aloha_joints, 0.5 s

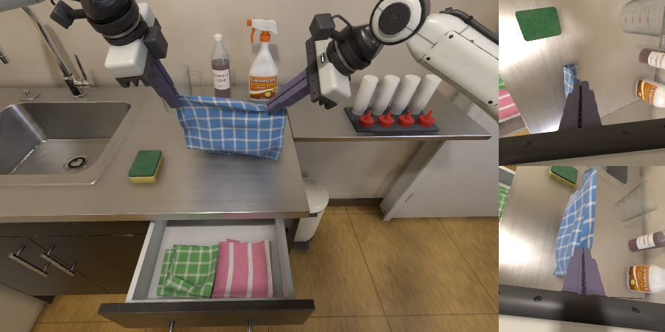R joints 80 35 -64 88 87 -68 131, 602 -53 1098, 35 58 -74, 90 0 43, 2. L joints 109 37 -95 87 93 -77 -41, 600 164 1112, 38 -13 -91, 92 0 38, 2. Torso joints 400. Base. Head 0 46. Camera 150 0 1370, 70 0 -72, 0 -100 0
[1.900, 0.650, -1.660, 1.515, 1.615, -1.337, -0.712, 0.02, 1.402, 0.610, -1.113, 1.534, 1.524, -1.188, 2.291, 0.02, 0.400, 0.000, 0.000, 0.000, 0.001, 0.801]

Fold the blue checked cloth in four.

[1.879, 0.695, -1.658, 1.617, 1.633, -1.363, -0.655, 0.00, 1.357, 0.659, -1.114, 1.640, 1.529, -1.195, 2.365, 0.02, 0.400, 0.000, 0.000, 0.000, 0.001, 0.799]
